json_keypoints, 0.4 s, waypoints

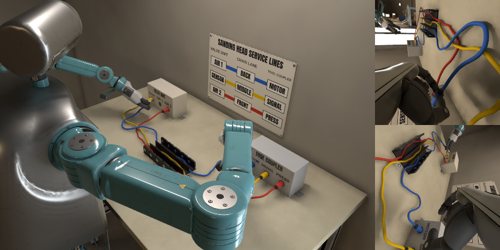R 522 -284 141, 50 -13 -85, 25 97 0, 21, tips 16 22 106, 17 71 108, 6 44 74. L 554 269 56, 70 0 -71, 0 100 0, 4, tips 19 -33 106, 20 -58 108, 6 -45 62. Base. Camera -93 -777 774, 53 64 -56, 77 -64 0
{"right": {"points": [461.7, -268.7, 243.9, 517.1, -304.0, 141.4, 527.2, -264.6, 141.4], "thumb": [16.4, 22.0, 106.4], "index": [16.9, 71.4, 107.7], "middle": [6.3, 43.9, 74.1]}, "left": {"points": [469.6, 269.4, 140.9, 554.2, 281.1, 55.7, 554.1, 257.5, 55.7], "thumb": [19.0, -33.2, 106.1], "index": [20.0, -58.4, 107.8], "middle": [6.3, -45.3, 62.4]}, "base": [0.0, 0.0, 0.000]}

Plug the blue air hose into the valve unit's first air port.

{"right": {"points": [462.6, -268.3, 243.8, 517.7, -303.4, 141.1, 527.7, -263.8, 141.1], "thumb": [16.6, 22.0, 105.9], "index": [16.6, 71.0, 107.6], "middle": [6.3, 44.0, 73.7]}, "left": {"points": [494.7, 268.2, 135.2, 562.7, 278.6, 36.4, 562.7, 258.6, 36.3], "thumb": [20.0, -46.2, 100.1], "index": [21.1, -42.4, 98.9], "middle": [6.3, -45.3, 62.3]}, "base": [0.1, 0.0, 0.000]}
